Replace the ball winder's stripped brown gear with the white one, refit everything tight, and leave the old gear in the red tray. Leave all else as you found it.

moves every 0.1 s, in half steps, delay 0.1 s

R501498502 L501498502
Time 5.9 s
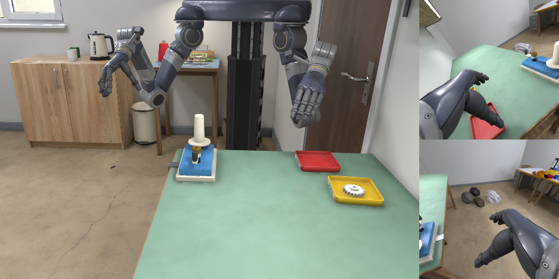C522 R429565520537583458433493426096t515488623i521606624m504606625r487607622l472604602e439592600 L567575486469594484526525593096t515512623i521394624m504394625r487393622l472396602e596600558

R501494502 L501494502
R501482502e500482500 L501482502e500482500
R501466502e503466500 L500466503e497466503
R500452503e499456498 L500454503e502456499
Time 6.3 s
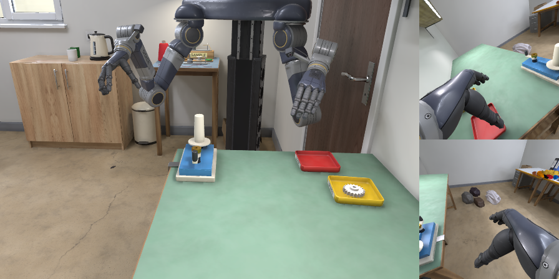C522 R429562520537583458433493426096t515488623i521606624m504606625r487607622l472604602e439590599 L567572486469594484526525593096t515512623i521394624m504394625r487393622l472396602e596598558

R501448504e493454495 L500448503e505454490
R501452502e495456497 L501452502e504456492
R501458502e499458498 L501458502e502460499
R501460502e500460500 L501460502e500460500
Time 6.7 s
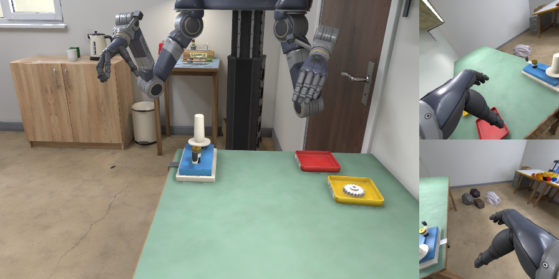C522 R429552520537583458433493426096t515488623i521606624m504606625r487607622l472604602e438580599 L567562486469594484526525594096t515512623i521394624m504394625r487393622l472396602e597588557

R501458502e500460500 L501458502e500460500
R501464502e505464503 L501466502e495462507
R500480503e511476507 L501482502e490474513
hold
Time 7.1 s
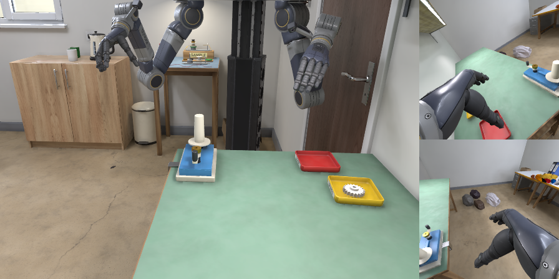C522 R429544520537583458433493426096t515488623i521606624m504606625r487607622l472604602e438571599 L567554486469594484526525593096t515512623i521394624m504394625r487393622l472396602e597579557

hold
hold
hold
R501498502
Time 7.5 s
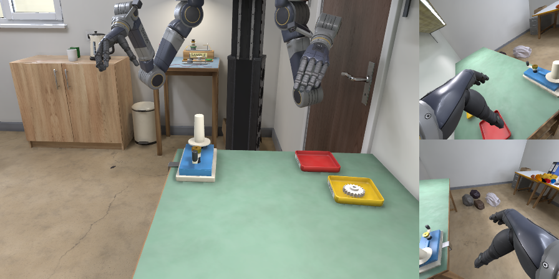C522 R429544520537583458433493426096t515488623i521606624m504606625r487607622l472604602e439571600 L567554486469594484526524594096t515512623i521394624m504394625r487393622l472396602e596578559

B502497502
B507489508
L498498501 B513477515
B520466522
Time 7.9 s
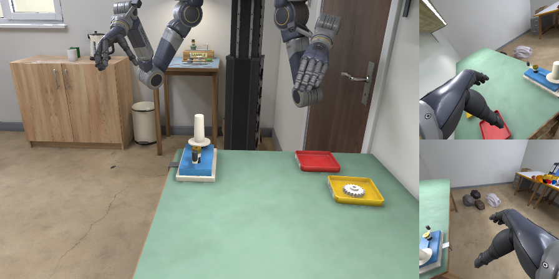C522 R428543517538583459434493425096t515488623i521606624m504606625r487607622l472604602e437571598 L567554486469594483524525594096t515512623i521394624m504394625r487393622l472396602e594578559

B526458528
B530452533
B532449535
B533447536
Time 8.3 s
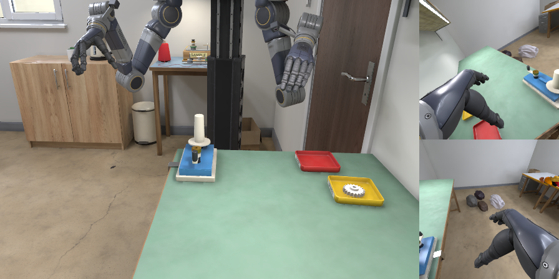C522 R414544503542583463441493419096t515488623i521606624m504606625r487607622l472604602e419570586 L554554484471594481516525596096t515512623i521394624m504394625r487393622l472396602e579578559

B532448536
B530452534
B526458529
B521465523
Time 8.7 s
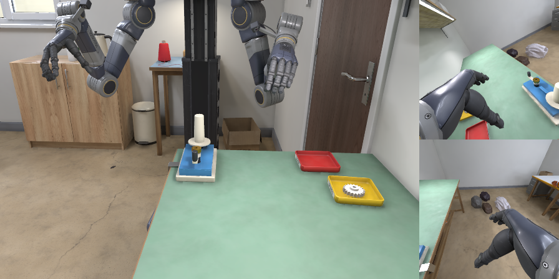C522 R400544484546583467450493414096t515488623i521606624m504606625r487607622l472604602e397570567 L542554481474594478505525597096t515512623i521394624m504394625r487393622l472396602e559578558

B515474517
B509485510
hold
hold
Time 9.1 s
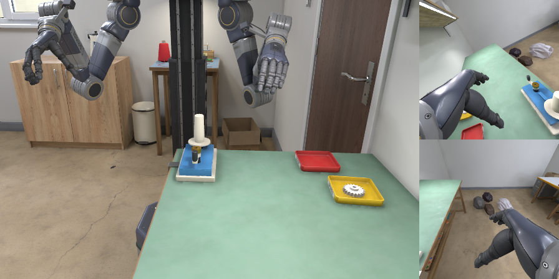C522 R395544476547583469454493411096t515488623i521606624m504606625r487607622l472604602e386570556 L537554479475594477501525597096t515512623i521394624m504394625r487393622l472396602e548578556

hold
hold
hold
hold
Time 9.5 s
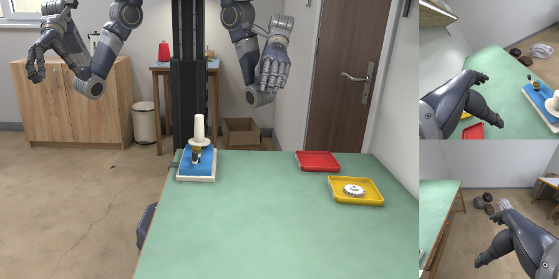C522 R397544477547583469454493412096t515488623i521606624m504606625r487607622l472604602e386570556 L539554479474594476501525597096t515512623i521394624m504394625r487393622l472396602e548578556

hold
hold
hold
hold
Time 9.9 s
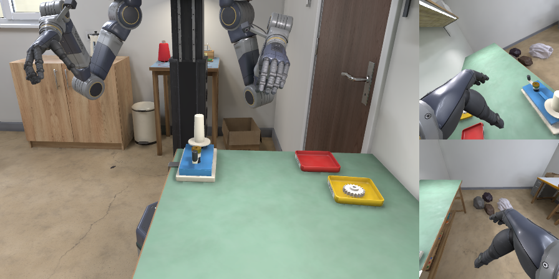C522 R396544476547583469454493412096t515488623i521606624m504606625r487607622l472604602e386570556 L538554479474594477501525597096t515512623i521394624m504394625r487393622l472396602e548578556

hold
Li501500500r500505501
Lm501500500r500528499l501515506
Li502500500m502500500r501560478l505546502
Lr502558452l507563477
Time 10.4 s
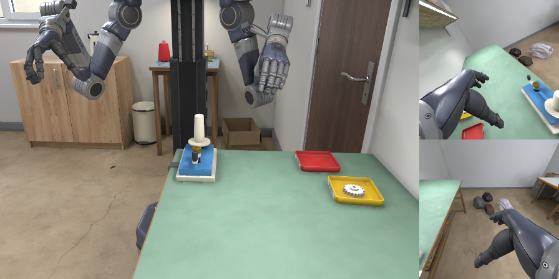C522 R396544476547583469454493412096t515488623i521606624m504606625r487607622l472604602e386570556 L538554479474594477501525597096t515512623i522395624m505394625r487413622l473405607e548578556

Lr504533448l506546454
Lr502507467l503517460
Ll501501481
Lr500500498l500498495
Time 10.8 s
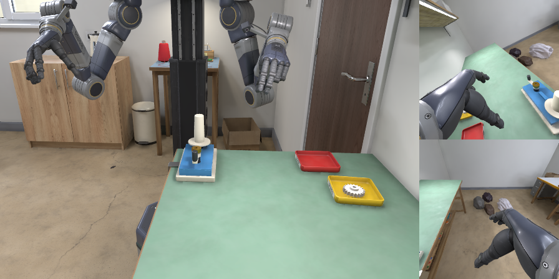C522 R396544476547583469454493412096t515488623i521606624m504606625r487607622l472604602e386570556 L538554479474594477501525597096t515512623i523394624m506394625r490460567l478462564e548578556

L494496502501502504500t500494501i500510501m500507500r500500499l501499496
L481490506505504512500t500488501i500515501m500512500
L465492509508506519500t500487501i501513500m500512500
L451504510512510527500t500487500i501511500m500512500
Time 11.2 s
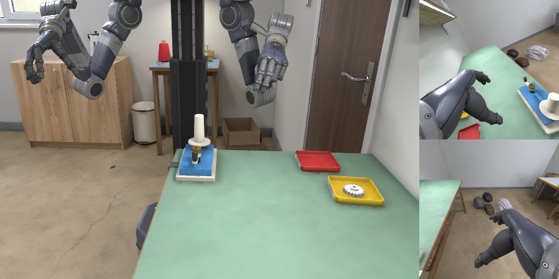C522 R396544476547583469454493412096t515488623i521606624m504606625r487607622l472604602e386570556 L535553480468593479502522597083t515503624i523407625m506403625r490460566l479460560e549578555

L442516510513512531500t500488500i500505500m500512500
L441524511514510532500t500494500i500506500m500511500
L439530512514508532500t500495500i500505500m500505500
L437534512514508532500t500497500i500502500
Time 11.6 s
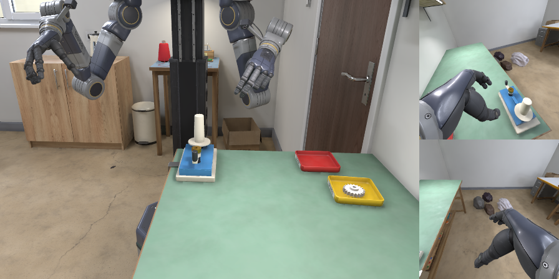C522 R396544476547583469454493412096t515488623i521606624m504606625r487607622l472604602e386570556 L522557482447584492505513599060t515491624i524416625m506417625r490460566l479461560e545579556

L437538512516508531500t501484499i499507500m500506499r500500498l500500498
L437544512516508531500t500499500i500501500m500501500r500500501l500501500
L442544510513506528500t500502500r500500501
L457538508508502519500l500500501
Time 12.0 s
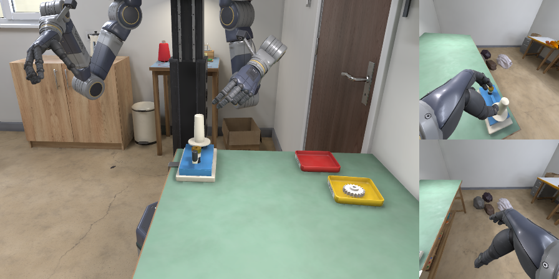C522 R396544476547583469454493412096t515488623i521606624m504606625r487607622l472604602e386570556 L507565484428569505509503600049t515484624i523420625m506420625r490460565l479461559e536582564

L473528505505500509500t500502500
L488514505
hold
L501498502
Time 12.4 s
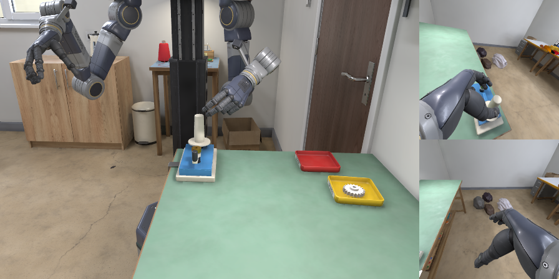C522 R396544476547583469454493412096t515488623i521606624m504606625r487607622l472604602e386570556 L501570485424564508510500599054t515488624i524419625m506419625r490460566l479461560e530583569

hold
L498504501t500495500i500505500m500505500
L491516502
L487526503t500495500i500505500m500505500
L485530505498502501500t500496500i500505500m501505500
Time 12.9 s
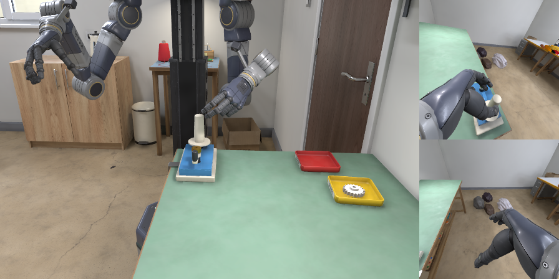C522 R396544476547583469454493412096t515488623i521606624m504606625r487607622l472604602e386570556 L500573485424565508510500600046t515484624i524423625m506423625r490460566l479461560e529583570

L484528503t500496500i500505500m501505500
L485526505t500496500i500505500m500505500
L487524503t500496500i500505500m500505500
L487522503t500496500i500505500m500505500
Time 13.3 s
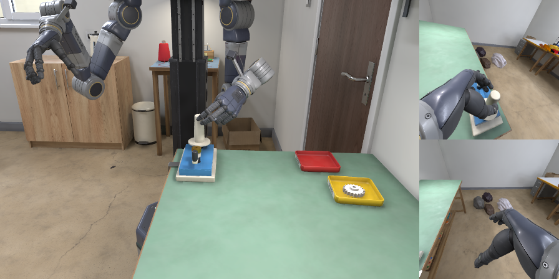C522 R396544476547583469454493412096t515488623i521606624m504606625r487607622l472604602e386570556 L497579486424564508511500599035t515479624i524429625m506429625r490460566l479461560e526583574

L491516502t500496500i500505500m500505500
L497508503t500496500i500505500m500505500
Lt500496500i500505500m500505500
Lt500497499i500502499m500502499
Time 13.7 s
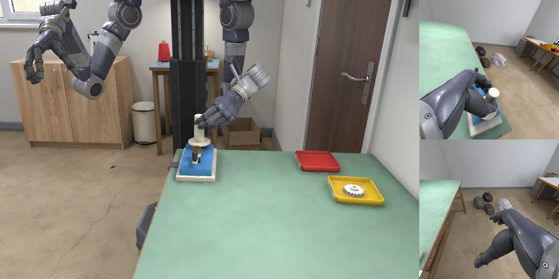C522 R396544476547583469454493412096t515488623i521606624m504606625r487607622l472604602e386570556 L495582486424564508511500599026t516475625i524435626m507435626r490460566l479461560e524583576

Lt501481494i498509497m499509496r500499498l500500498
L500500503t503466487i497516494m499516492r500500497
Lt504460482i497520492m499519490r500500497l501500497
Lm499519491r500500497
Li497520492m499520491r500500497l501499497
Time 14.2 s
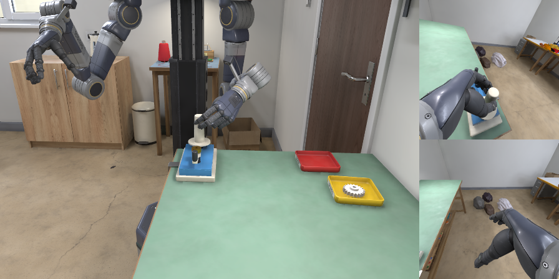C522 R396544476547583469454493412096t515488623i521606624m504606625r487607622l472604602e386570556 L495582486424564508511500599022t515473624i524436625m507436625r490460563l479461557e524583577

L504498502r500500497
Lr500500497l500500498
Li498521492r500500497l500500498
hold
Lr499499498l500499498
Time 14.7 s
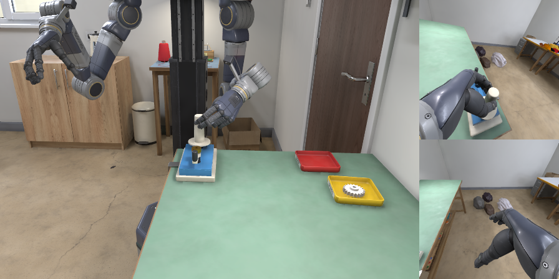C522 R396544476547583469454493412096t515488623i521606624m504606625r487607622l472604602e386570556 L495582486424564508511500599022t515472624i523436625m507435625r491460559l479460554e524583576

hold
L501488502
L501478502r500499499l500499499
L503466503
L503468503
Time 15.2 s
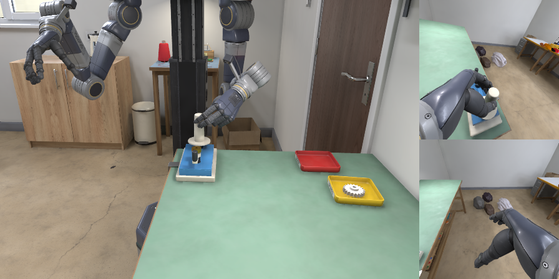C522 R396544476547583469454493412096t515488623i521606624m504606625r487607622l472604602e386570556 L495580486424564508511500599022t516473624i524436625m507436625r490459557l478459552e525583576

L501474502t505461482r500498499
L501476502
L500484503
hold
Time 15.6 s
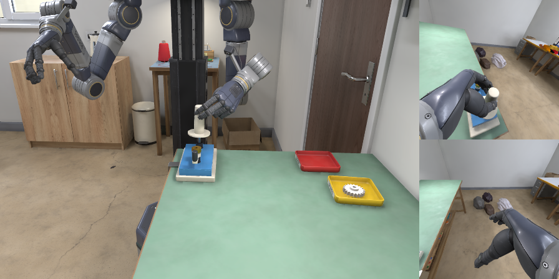C522 R396544476547583469454493412096t515488623i521606624m504606625r487607622l472604602e386570556 L495574486424564508511500599022t516473624i524436625m508436625r490457556l478458551e527583573

hold
L501498502
hold
L507496496t504465485i497517493m498517492
L518492484t504470489i497515495m498515494
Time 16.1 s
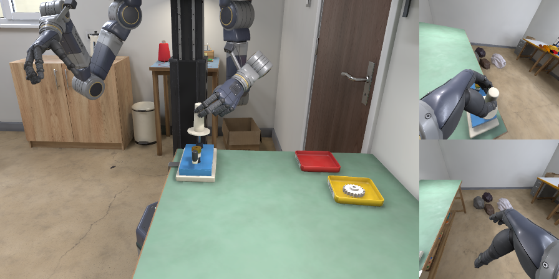C522 R396544476547583469454493412096t515488623i521606624m504606625r487607622l472604602e386570556 L495573486424564508511500599022t516473624i524436625m508436625r490457556l478458551e527583572

L535492467t503473491i497513496m498514495
L552500450502500499500t503475492i498512496m499513495
L563510438t502477492i498512496m499511495
L568516435500498497500t502478493e554486449
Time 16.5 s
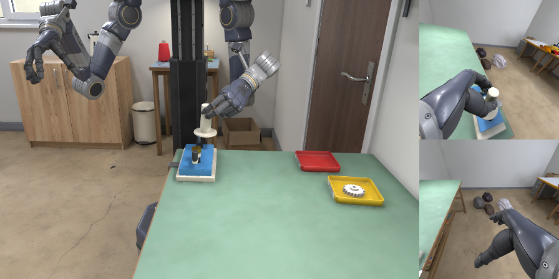C522 R396544476547583469454493412096t515488623i521606624m504606625r487607622l472604602e386570556 L502572479424565508511500599022t516473624i524436625m506436625r490457556l478458551e534583565

L568520435i498511497m499510496
L566524436t501479494
L566526436499500498500i499510497m500509497
L566528436t501480494
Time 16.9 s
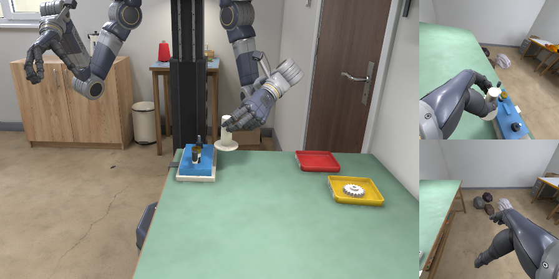C522 R396544476547583469454493412096t515488623i521606624m504606625r487607622l472604602e386571556 L517577464425565508510499599023t517474624i523436625m505436625r490457556l478458551e545579554

L565528437500500497500
L565530437
L563534438t500480494
L562538440500498497500
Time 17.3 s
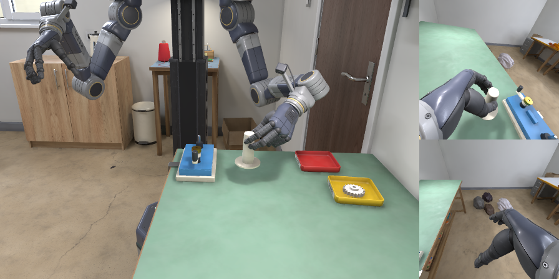C522 R396544476547583469454493412096t515488623i521606624m504606625r487607622l472604602e386571556 L531583449426566509511499599023t516474624i524436625m506436625r490457556l478458551e553572542

L555540448
L540538461
L525534476t501488497i499506498m500506498
L511528491t500498500i500501500m500501500
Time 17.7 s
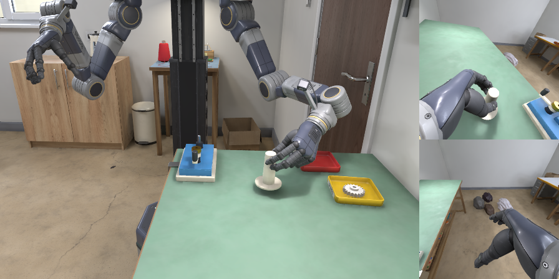C522 R396544476547583469454493412096t515488623i521606624m504606625r487607622l472604602e386571556 L543592438426567509511498599023t516474624i524436625m506436625r490457556l478458551e558563531

L503520500t500501500i500499500m500499500
L500508503499500498500t500502500i500497500m500497500
L500502503t500503500i500496500m500496500
Lt500505500i500493500m500493500r500501501l500501501
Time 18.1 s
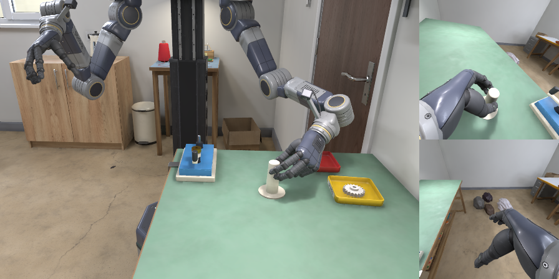C522 R396544476547583469454493412096t515488623i521606624m504606625r487607622l472604602e386571556 L544596436426567509511499599026t516476625i524435625m506435626r490457556l478458551e558562529

Lt500509500i500489500m500489500r500501502l500500503
Lt500507500r500502506l500501504
Lr500501504l501503504
L498496504r500501506l501502504
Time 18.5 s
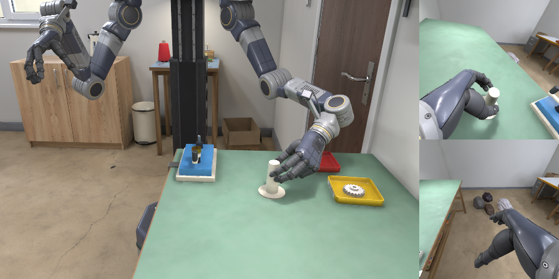C522 R396544476547583469454493412096t515488623i521606624m504606625r487607622l472604602e386571556 L544597436427567509511499599045t516484625i524424625m506423626r490458559l478459554e558562529

Lr500501505l501501504
Lr500501503
Lr500500502
Ll500500501
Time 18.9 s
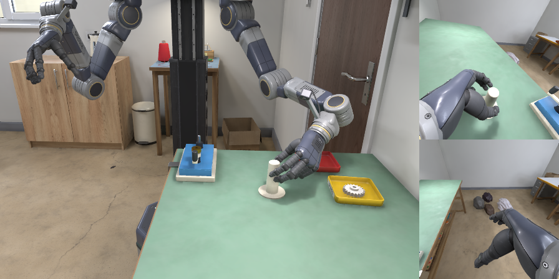C522 R396544476547583469454493412096t515488623i521606624m504606625r487607622l472604602e386571556 L544596436427567509511499599049t515485625i524422625m506422626r490460565l479461559e558562529

hold
L507484502
L516466500t500497500i500503500m500503500
L514450501499510496500t500495500i500502500
L502446506498524491500t500498500m500502500
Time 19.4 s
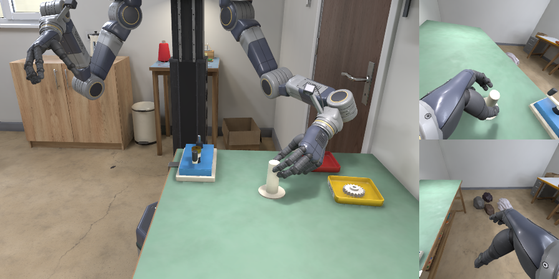C522 R396544476547583469454493412096t515488623i521606624m504606625r487607622l472604602e386571556 L546592436427568509512499599046t515484625i524423625m506423626r490460566l479461560e559561529

L483452511495542485500t500495499i500503500m500503499
L463462515494556481500t499500500i500501500m501500500
L453472519492562481500
L447480521487562482500m500499500
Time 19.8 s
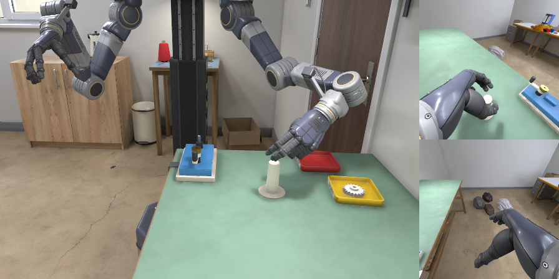C522 R396544476547583469454493412096t515488623i521606624m504606625r487607622l472604602e386571556 L542583439442576529544499590040t515481624i524426625m506425625r490460566l479461560e562551521

L444484524486562483500
L443486525484564485500e476460463
L443490525483564486500
L444492527481562490500
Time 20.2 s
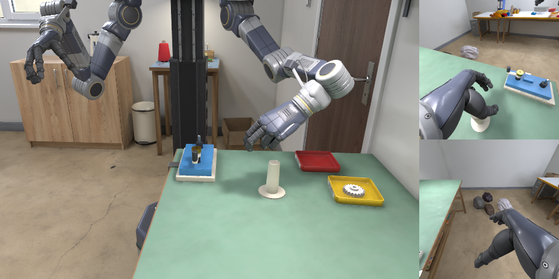C522 R396544476547583469454493412096t515488623i521606624m504606625r487607622l472604602e386570556 L531580444471586542581499559042t515482625i524425625m506425625r490460566l479461560e557543512

L442494528481562493500
L442496528479564494500
L442498528478564495500
L441498529477562498500
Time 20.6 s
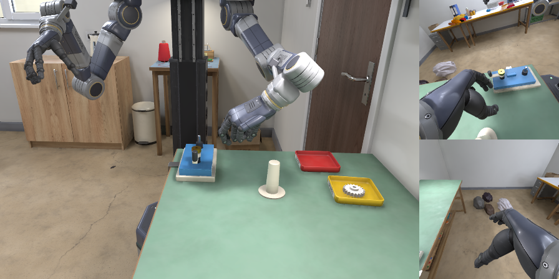C522 R396544476547583469454493412096t515488623i521606624m504606625r487607622l472604602e386570556 L519580449495593536599500514042t515482625i524425625m506425625r490460566l479461560e550540507

L442500531479562503500
L445504531478562505500
L445506531481562508500e475504495
L445506531482562510500e475502495
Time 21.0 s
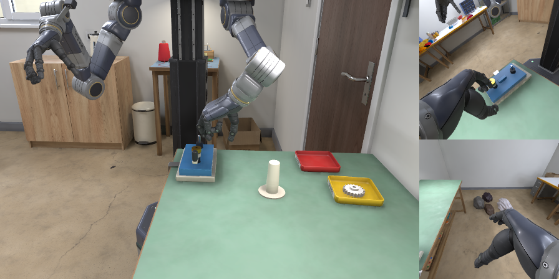C522 R396544476547583469454493412096t515488623i521606624m504606625r487607622l472604602e386570556 L507581455507598518594500467042t515482625i524425625m506425625r490460566l479461560e544542506

L447508530482562513500e473504496
L451514529483560514500
L460518524486546512500
L472520516492532509500
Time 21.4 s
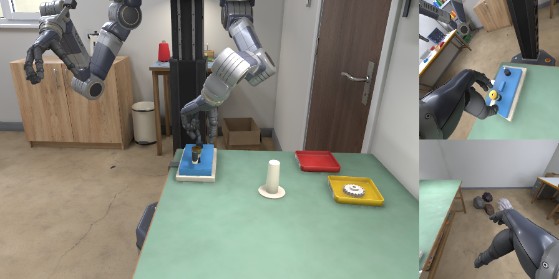C522 R396544476547583469454493412096t515488623i521606624m504606625r487607622l472604602e386571556 L496584460503600503570500428042t515482625i524425625m506425625r490460566l479461560e538544506

L487514509497518505500
hold
hold
hold
hold
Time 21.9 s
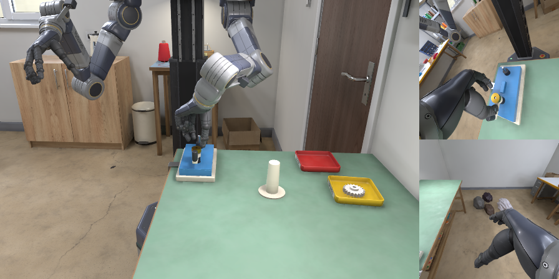C522 R396544476547583469454493412096t515488623i521606624m504606625r487607622l472604602e386571556 L493586461500600500561500421042t515482625i524425625m506425625r490460566l479461560e536545506

hold
hold
L503500503
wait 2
L501498502
L501500502t500497500i500503500m500502500
L500510503t500494500i500505500m500505500
L500524503t500494500i500505500
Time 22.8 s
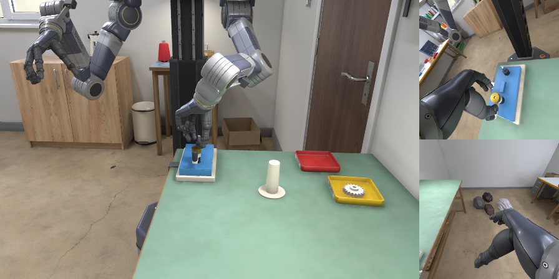C522 R396544476547583469454493412096t515488623i521606624m504606625r487607622l472604602e386571556 L493586461500600500562500421039t515481625i524427625m506426625r490460566l479461560e536545506

L500528503t500495500i500505500m500504500
L500526503t500495500i500505500m500504500
L503516503t500495500i500505500m500504500
L503506503t500495500i500505500m500504500
